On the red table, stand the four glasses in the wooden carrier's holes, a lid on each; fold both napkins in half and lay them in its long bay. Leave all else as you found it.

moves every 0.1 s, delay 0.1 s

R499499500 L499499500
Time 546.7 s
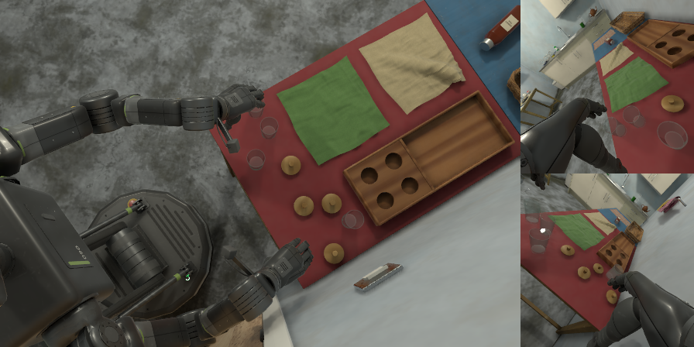C581 R507776241500600500578500562096t515488623i521606624m504606625r487607622l472604602e452788194 L482776331500600500422500437096t515512623i521394624m504394625r487393622l472396602e394764330

B500501499
B502504496
B503509492
R498498502 L498499502 B505513488
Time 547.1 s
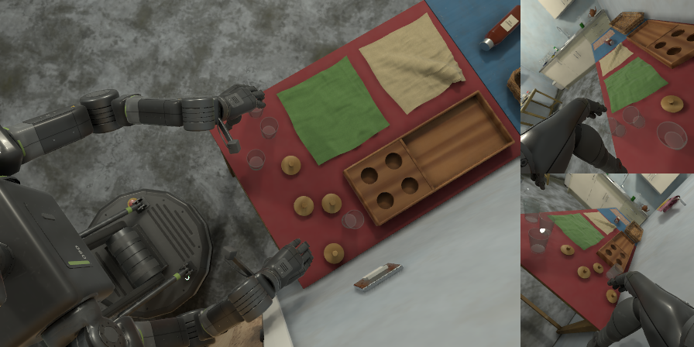C581 R507777240500600500579500561096t515488623i521606624m504606625r487607622l472604602e451788195 L483776331500600500421500438096t515512623i521394624m504394625r487393622l472396602e394764331

B507518485
B509522481
B510526477
B511529474
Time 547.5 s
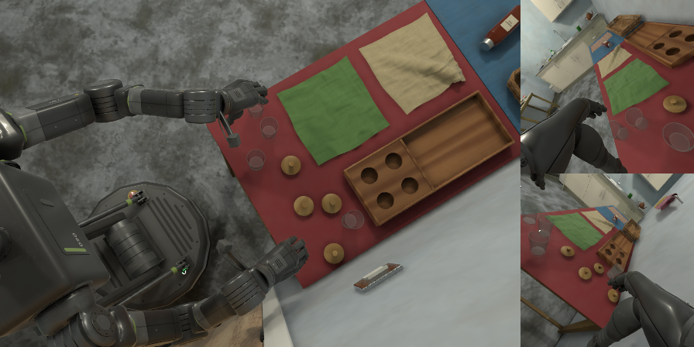C581 R503776243500600500582500557096t515488623i521606624m504606625r487607622l472604602e446788200 L484776335500600500418500443096t515512623i521394624m504394625r487393622l472396602e396764340

B513534470
B515538466
B517541463
B518544460
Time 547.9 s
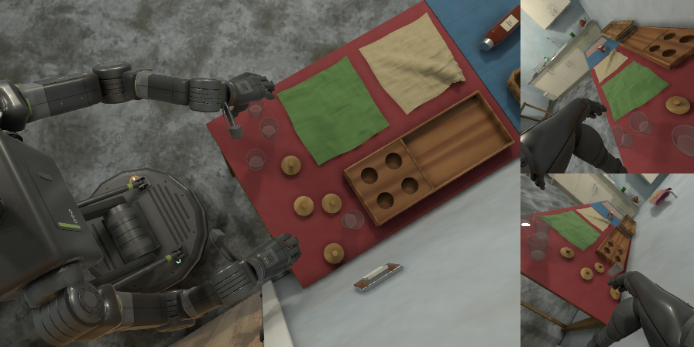C581 R498776247500600500587500549096t515488623i521606624m504606625r487607622l472604602e437788210 L489776340500600500413500451096t515512623i521394624m504394625r487393622l472396602e402764354

B520547458
B521552454
B522554452
B523556449
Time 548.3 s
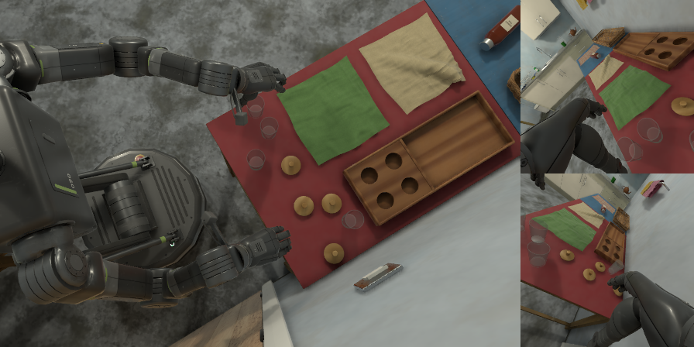C581 R493776253500600500593500537096t515488623i521606624m504606625r487607622l472604602e427788224 L495776347500600500407500463096t515512623i521394624m504394625r487393622l472396602e411764372

B525559446
B526561445
B527563444
B527564442
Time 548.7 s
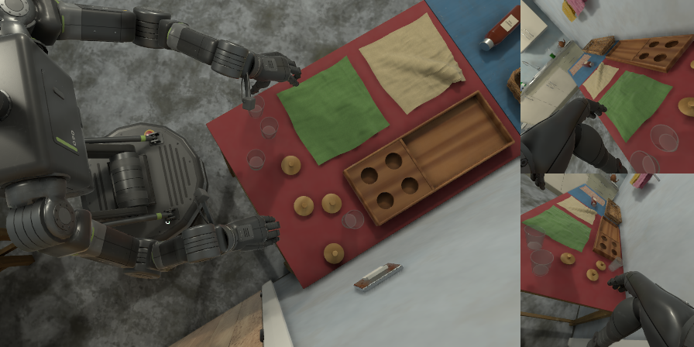C581 R486776261500600500598500521096t515488623i521606624m504606625r487607622l472604602e417788244 L505776354500600500402500479096t515512623i521394624m504394625r487393622l472396602e426764392

B528566440
B529567439
B530568438
B530568438
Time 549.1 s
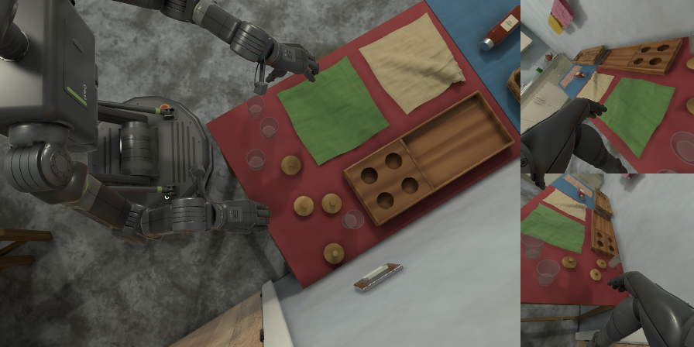C581 R481776271500600500600500502096t515488623i521606624m504606625r487607622l472604602e410788267 L516776359500600500400500497096t515512623i521394624m504394625r487393622l472396602e445764411

B530570437
B530571436
B531571436
B530568438
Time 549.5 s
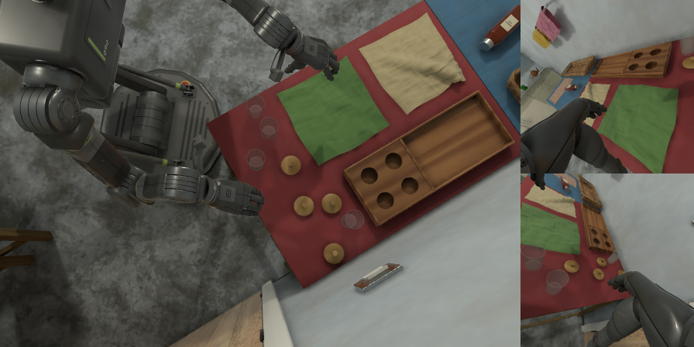C581 R478776283500600500599500484096t515488623i521606624m504606625r487607622l472604602e407788292 L529776363500600500401500516096t515512623i521394624m504394625r487393622l472396602e469764427

B530569437
B529568438
B529568439
B528566441
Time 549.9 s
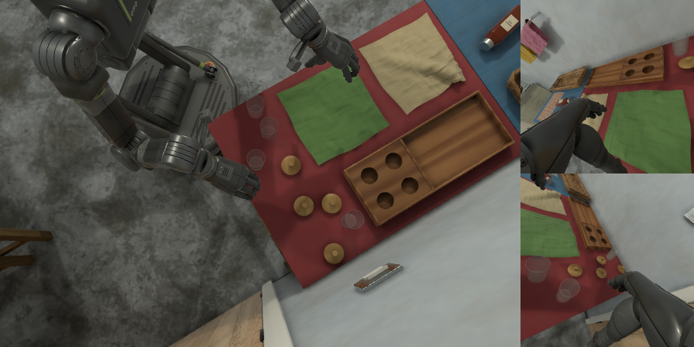C581 R477776295500600500594500466096t515488623i521606624m504606625r487607622l472604602e409788317 L542776363500600500406500534096t515512623i521394624m504394625r487393622l472396602e495764437

B528565441
B527563442
B526560446
B525559448
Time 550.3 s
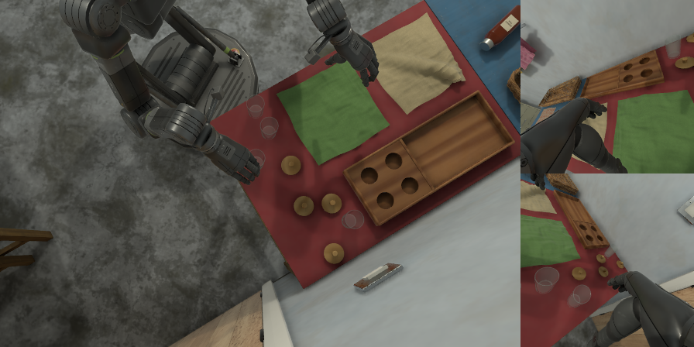C581 R478776305500600500587500450096t515488623i521606624m504606625r487607622l472604602e415788339 L554776362500600500413500550096t515512623i521394624m504394625r487393622l472396602e520764443

B523555450
B521552452
B520549455
B519547458
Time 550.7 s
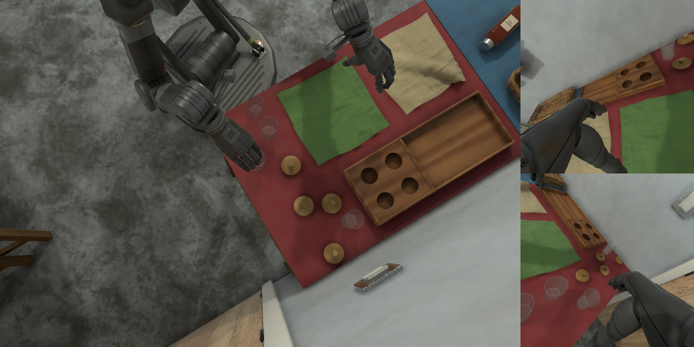C581 R481776314500600500578500438096t515488623i521606624m504606625r487607622l472604602e423788357 L563776359500600500422500562096t515512623i521394624m504394625r487393622l472396602e542764444

B518545460
B517541464
B515537467
B513533471
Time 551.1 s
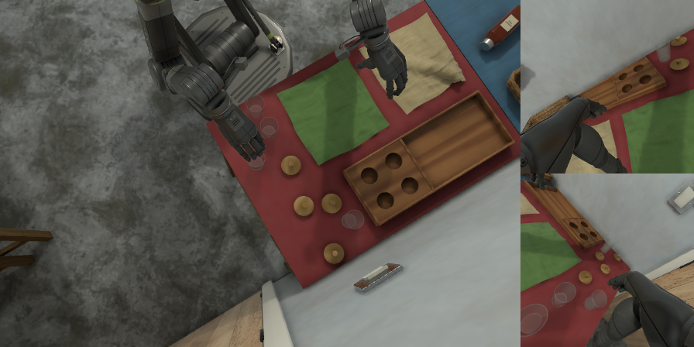C581 R484776321500600500571500430096t515488623i521606624m504606625r487607622l472604602e431788369 L571776356500600500429500570096t515512623i521394624m504394625r487393622l472396602e559764443

B511528474
B510524478
B508521481
B506517485
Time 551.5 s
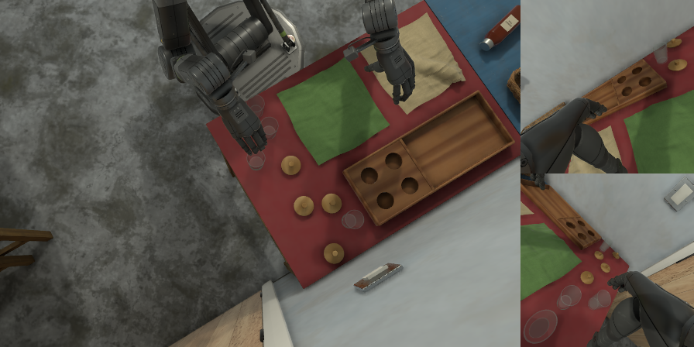C581 R485776324500600500566500425096t515488623i521606624m504606625r487607622l472604602e436788377 L575776354500600500434500575096t515512623i521394624m504394625r487393622l472396602e569764441

B505512489
B503508493
hold
hold
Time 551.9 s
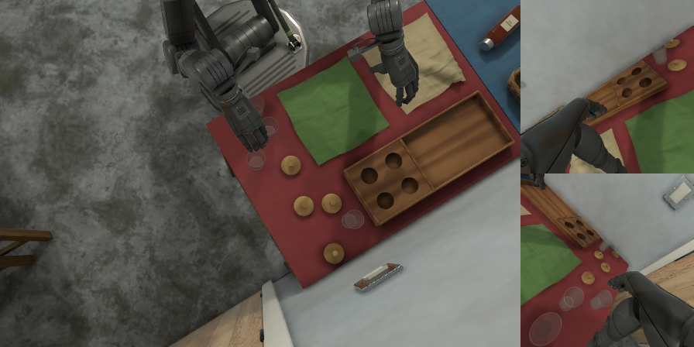C581 R486776326500600500564500423096t515488623i521606624m504606625r487607622l472604602e438788379 L576776353500600500436500577096t515512623i521394624m504394625r487393622l472396602e573764441

hold
hold
hold
hold
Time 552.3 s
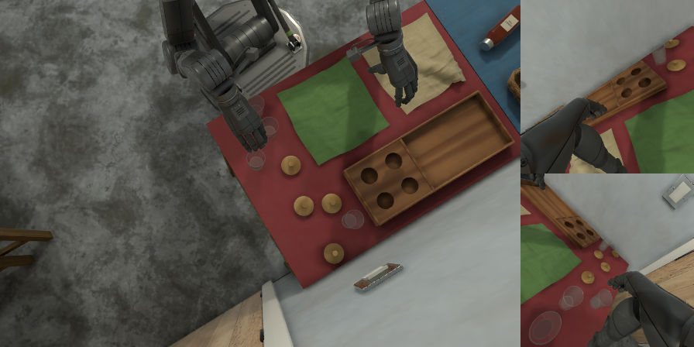C581 R486776325500600500564500423096t515488623i521606624m504606625r487607622l472604602e438788379 L576776353500600500436500577096t515512623i521394624m504394625r487393622l472396602e572764441

hold
hold
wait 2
Li501500500m501500500r500516501l500505502
Li502500500r500543492l502529507
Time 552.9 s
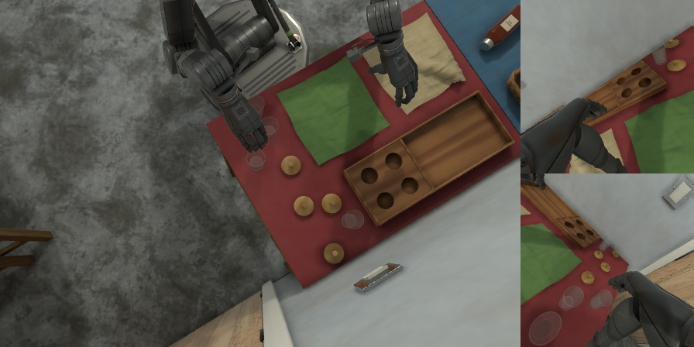C581 R486776325500600500564500423096t515488623i521606624m504606625r487607622l472604602e438788379 L576776353500600500436500577096t515512623i521394624m504394625r487394622l472396602e572764441

Li502500500m502500500r502561465l506557491
Lr503546448l507557463
Ll504530455
Lr501503482l500506469
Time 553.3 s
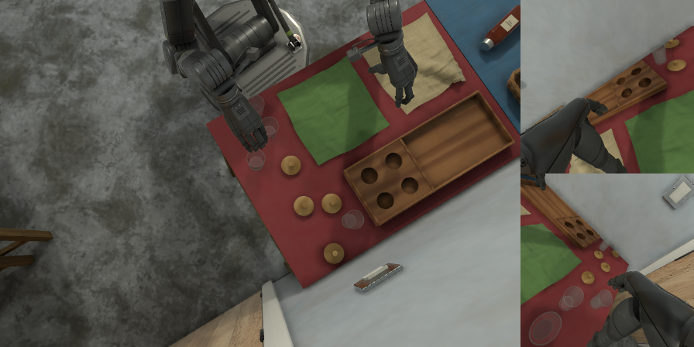C581 R486776325500600500564500423096t515488623i521606624m504606625r487607622l472604602e438788379 L576776353500600500436500577096t515512623i523395624m506394625r489458587l478455592e572764441

Ll500500491
Lr500499496l501500496
hold
Ri501500500m501500500r500484501l500495502 Lr500500498
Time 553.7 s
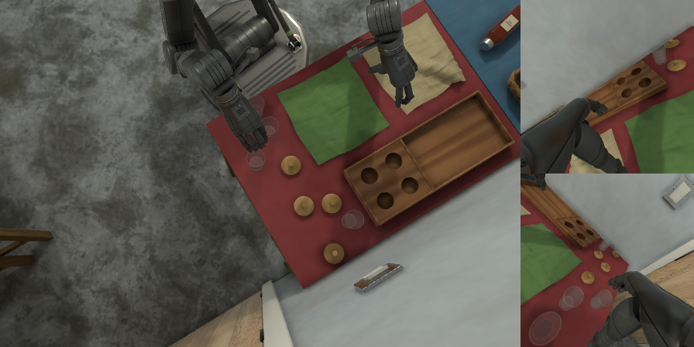C581 R486776325500600500564500423096t515488623i521606624m504606625r487607622l472604602e438788379 L576776353500600500436500577096t515512623i523394624m506394625r490460567l479462561e572764441

Ri502500500r500456492l502471507 Lr500500499
Ri502500500m502500500r502439465l506443491
Rr503455448l507443463
Rl504470455
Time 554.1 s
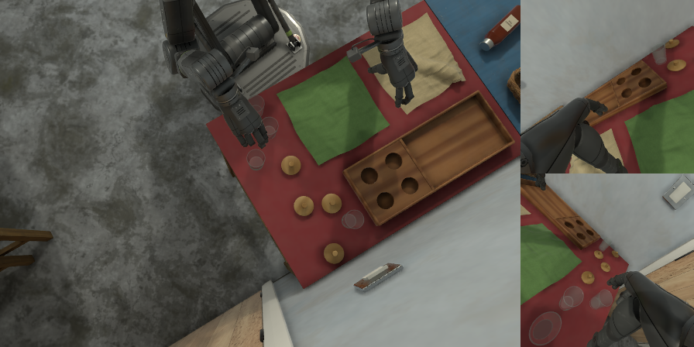C581 R486776325500600500564500423096t515488623i523605624m506606625r489548599l476555602e438788379 L576776353500600500436500577096t515512623i523394624m506394625r490460566l479461560e572764441

Rl500494469
Rl500500491
Rr500501496l501500496
R500500501 L500500501
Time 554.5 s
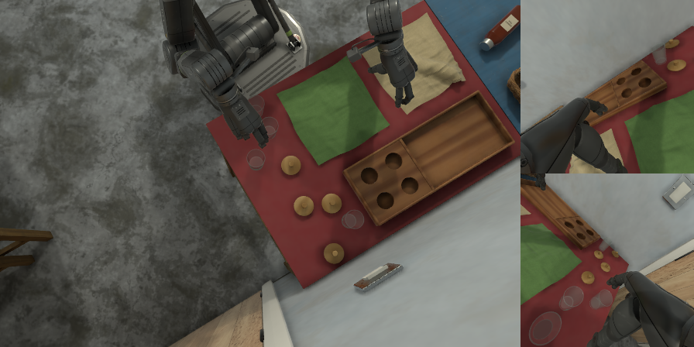C581 R486776325500600500564500423096t515488623i523606624m506606625r490540570l478538562e438788379 L576776353500600500436500577096t515512623i523394624m506394625r490460566l479461560e572764441

Rr500500498e498496505 Le499497503
Rr500500499e496492510 Le498493505
Re494489513 Le497490506
Re494488515 Le496489507
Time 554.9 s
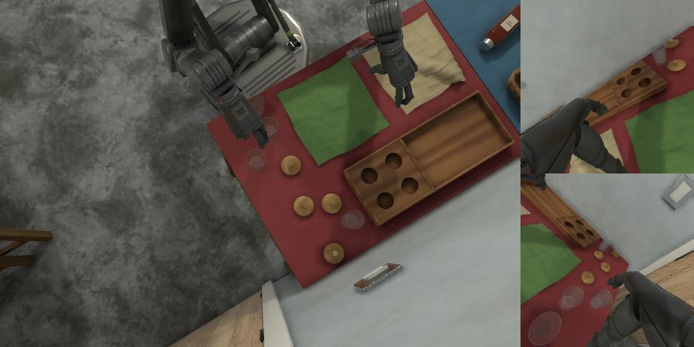C581 R486776325500600500564500423096t515488623i523606624m506606625r490540566l479539560e436785382 L576776353500600500436500577096t515512623i523394624m506394625r490460566l479461560e572761442

Re494486516 Le496488508
Re494485516 Le496487508
Re494485514 Le496487507
R500499502e495487512 Le497489506
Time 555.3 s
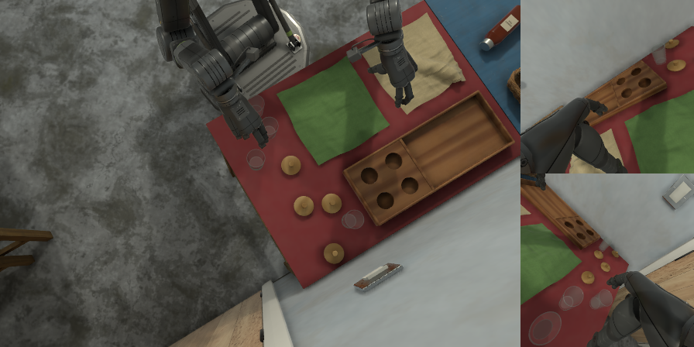C581 R486777325500600500564500423096t515488623i523606624m506606625r490540566l479539560e434779388 L576776353500600500436500577096t515512623i523394624m506394625r490460566l479461560e570756445

R500498502e496489509 L501499502e498491504
Re498492506 Le498494503
L500498501
hold
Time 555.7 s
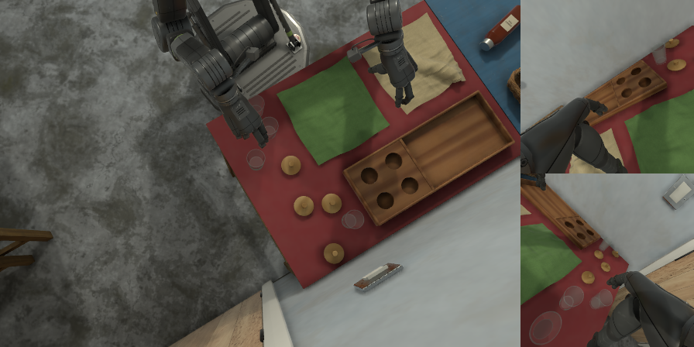C581 R486777326500600500564500423096t515488623i523606624m506606625r490540566l479539560e433776391 L576776353500600500436500577096t515512623i523394624m506394625r490460566l479461560e569753446

hold
hold
hold
hold
B504502500
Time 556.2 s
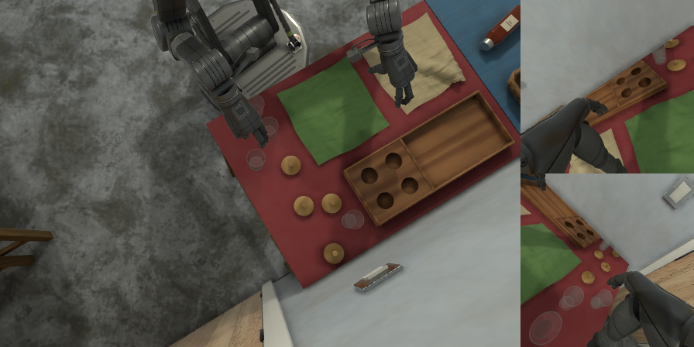C581 R486777326500600500564500423096t515488623i523606624m506606625r490540566l479539560e433776391 L576776353500600500436500577096t515512623i523394624m506394625r490460566l479461560e569753446

B512508501
B523516502
B534523504
B543529504
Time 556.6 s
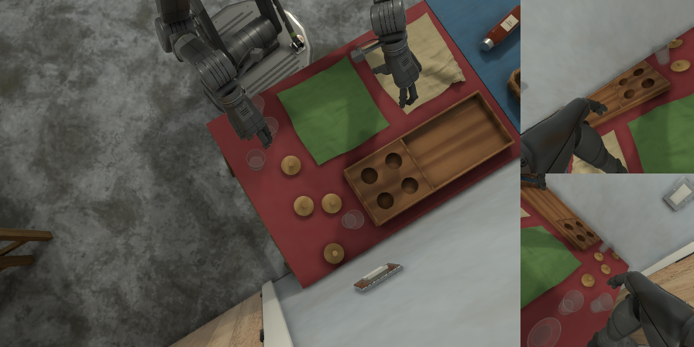C581 R493776324501600500565500424096t515488623i523606624m506606625r490540566l479539560e443776388 L583775351501600500435500576096t515512623i523394624m506394625r490460566l479461560e579753444

B549533505
B551535505
B552536505
B549533504
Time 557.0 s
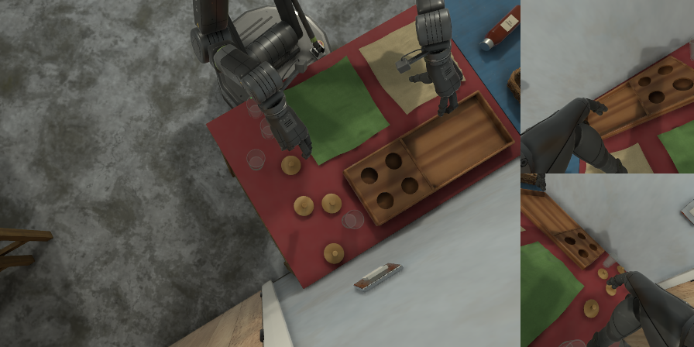C581 R521776317500600500566500425096t515488623i523606624m506606625r490540566l479539560e470776380 L611776346500600500434500575096t515512623i523394624m506394625r490460566l479461560e605753438

B545530504
B538525504
B529520503
B519513502
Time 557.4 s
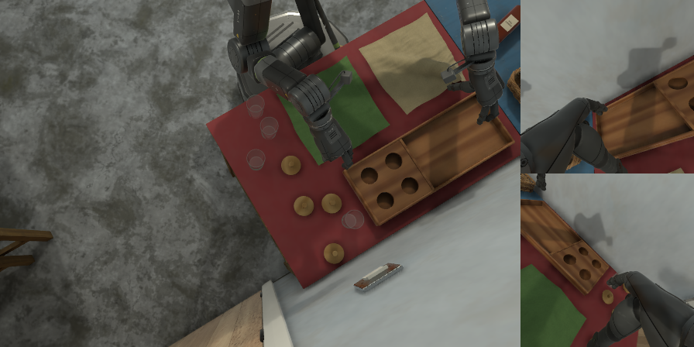C581 R544776311500600500567500425096t515488623i523606624m506606625r490540566l479539560e490776375 L633776341500600500433499575096t515512623i523394624m506394625r490460566l479461560e624753434

hold
hold
hold
hold
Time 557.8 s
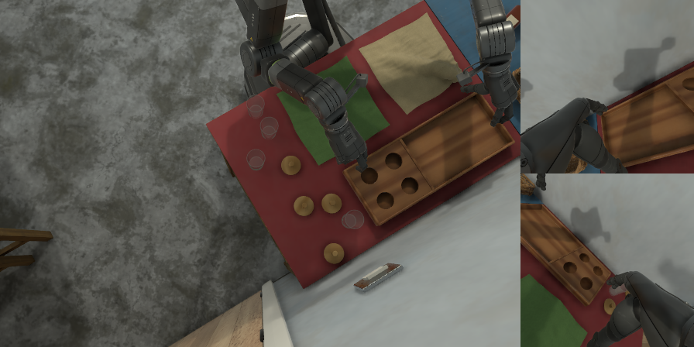C581 R547776311500600500567500426096t515488623i523606624m506606625r490540566l479539560e492776374 L636776341500600500433500574096t515512623i523394624m506394625r490460566l479461560e627754434

hold
hold
hold
hold
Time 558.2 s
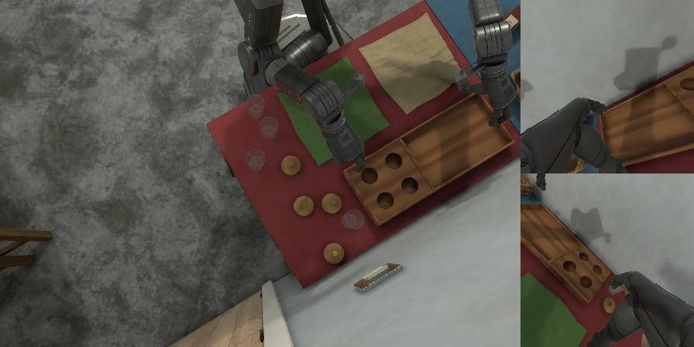C581 R548777310500600500567500426096t515488623i523606624m506606625r490540566l479539560e492776374 L637776340500600500433500574096t515512623i523394624m506394625r490460566l479461560e627753433

L499498502
hold
hold
R502488496 L500497520500506500500t500495501i500509501m500506500
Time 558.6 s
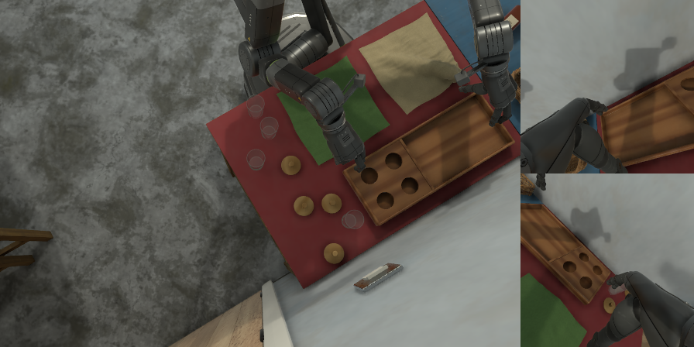C581 R547776310500600500567500426096t515488623i523606624m506606625r490540566l479539560e492776374 L636776340500600500433500574096t515512623i523394624m506394625r490460566l479461560e627753433

R503480488t500503501i500494501m500497500 L500494539500512500500t500489501i500514501m500511500
R506489475t500508501i500489501m500492500 L501493550500515500500t500489501i500513500m500512500
R509505463t500512501i500486501m500488500 L500493552500516500500t500488500i501504500m500512500
R510514455t500512500i501488500m500488500 L499493553500516500500t500495500i501503500m500505500
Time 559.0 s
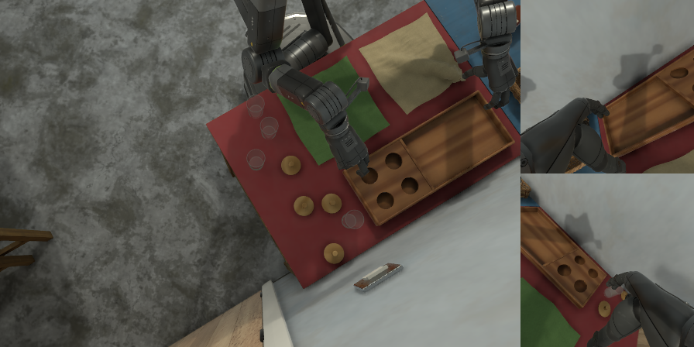C581 R549773302500600500567500426089t515494624i523596626m506600625r490540566l479539560e496772365 L636774356500600500446500584078t515501624i523409625m506406625r490460566l479461560e633758451

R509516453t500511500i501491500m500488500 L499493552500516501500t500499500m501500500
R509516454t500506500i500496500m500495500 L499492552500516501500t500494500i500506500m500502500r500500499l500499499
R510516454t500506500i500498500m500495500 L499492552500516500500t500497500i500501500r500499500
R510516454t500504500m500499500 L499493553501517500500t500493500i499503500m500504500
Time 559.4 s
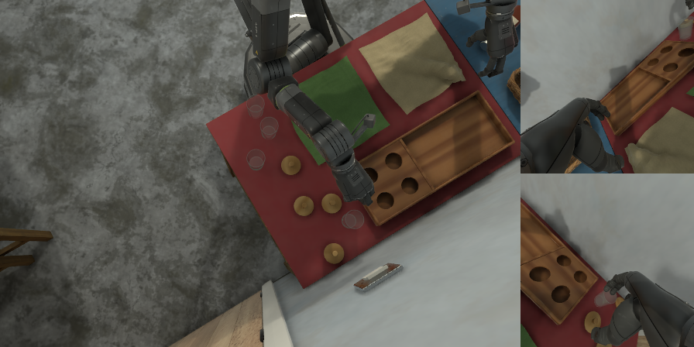C581 R554780283500600501567501426066t515506624i524586626m506588625r490540566l479539560e501767355 L636771377500600499467501594068t515494624i524413625m506410625r490460566l479461559e639758473

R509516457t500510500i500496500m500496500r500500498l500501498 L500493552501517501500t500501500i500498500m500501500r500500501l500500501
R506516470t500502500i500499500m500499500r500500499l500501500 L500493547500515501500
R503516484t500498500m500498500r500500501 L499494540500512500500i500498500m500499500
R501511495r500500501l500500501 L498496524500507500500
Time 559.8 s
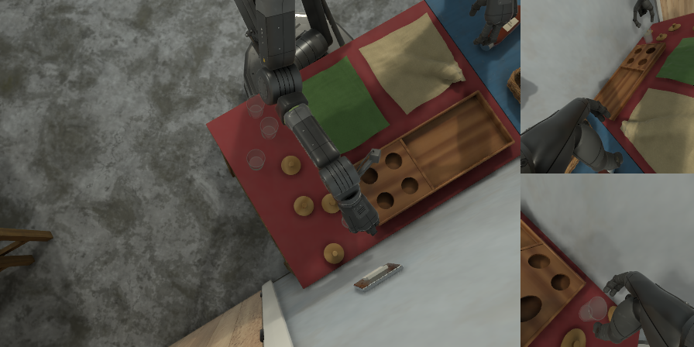C581 R557787267500600501567501426057t515512624i524583626m506585625r490540565l479539559e505761348 L635769397500600499488501599067t515494624i524412625m506412625r490460566l479461560e642751494

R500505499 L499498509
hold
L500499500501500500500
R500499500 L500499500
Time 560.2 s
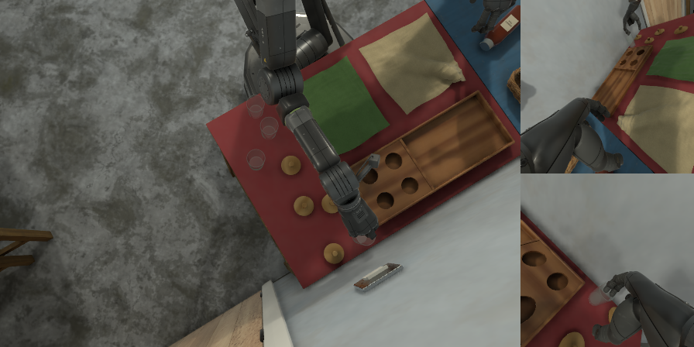C581 R557789267500600500567500426060t515509624i524584626m506584625r490540566l479539560e505762349 L635768401500600499492501600068t515494624i524412625m506412625r490460567l479461560e643750497

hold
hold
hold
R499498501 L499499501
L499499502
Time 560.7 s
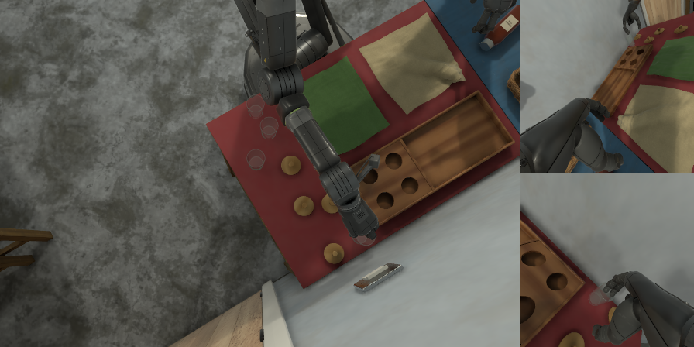C581 R558789267500600500567500426060t515509624i524584626m506584625r490540566l479539560e505762349 L635768401500600500493500600068t515494624i524412625m506412625r490460567l479461560e643750496

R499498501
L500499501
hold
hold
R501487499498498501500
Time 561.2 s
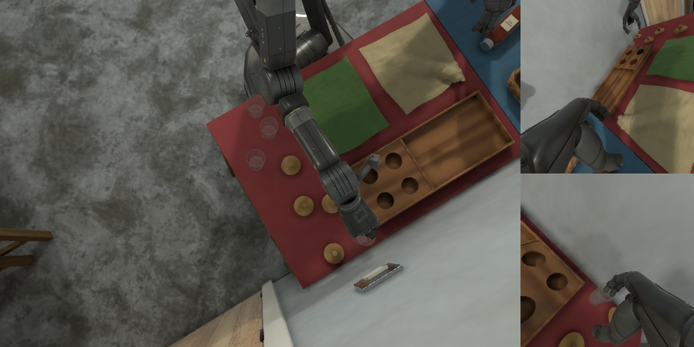C581 R557789267500600500567500426060t515509624i524584626m506584625r490540566l479539560e505762349 L635768401500600500493500600068t515494624i524412625m506412625r490460567l479461560e643749497

R502477498497495502500
R504481496494490503500
R506493494492486504500
R506500493492484505500
